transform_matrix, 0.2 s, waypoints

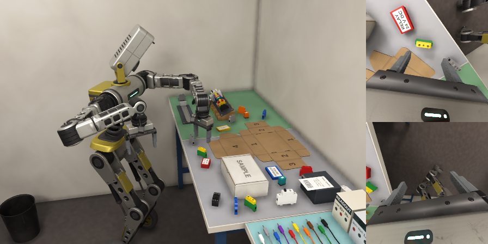R 311 -301 174, 0 0 -100, -68 -74 0, 110. L 496 -2 103, -1 0 -100, -90 44 1, 78. Base. Camera 961 -1369 896, -35 83 -44, 93 37 -4
right matrix: 0.738 -0.675 0.001 0.311 -0.675 -0.738 0.003 -0.301 -0.001 -0.002 -1.000 0.174; gripper: 0.110
left matrix: -0.444 -0.896 -0.010 0.496 -0.896 0.444 0.004 -0.002 0.001 0.011 -1.000 0.103; gripper: 0.078
base: 0.000 0.000 0.000

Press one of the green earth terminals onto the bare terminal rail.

right matrix: 0.739 -0.674 0.001 0.312 -0.674 -0.739 0.001 -0.301 0.000 -0.002 -1.000 0.175
left matrix: -0.372 -0.928 -0.005 0.507 -0.928 0.372 -0.004 -0.018 0.005 0.003 -1.000 0.099
